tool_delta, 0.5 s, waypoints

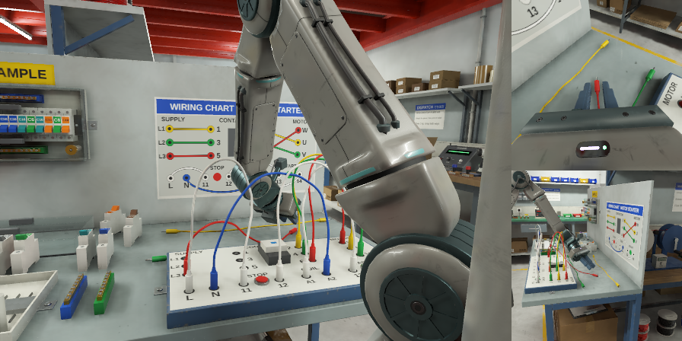R 92 243 795, 45 59 68, 84 -1 -54, 21. Base. Camera 292, 0 14 99, 100 -2 0

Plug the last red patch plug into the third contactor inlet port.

R482499536499500501500 B500500500
